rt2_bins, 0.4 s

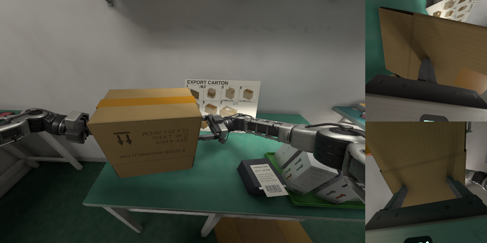R 499 -49 177, -16 99 0, -99 -16 0, 100. L 448 278 196, 12 -90 -42, 6 -41 91, 0. Base. Head 0 40. Camera 125 0 528, 76 0 -64, 0 -100 0

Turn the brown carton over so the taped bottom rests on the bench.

0 115 121 141 129 113 120 24 128 127 130 128 128 126 255 128 128 128 128 128
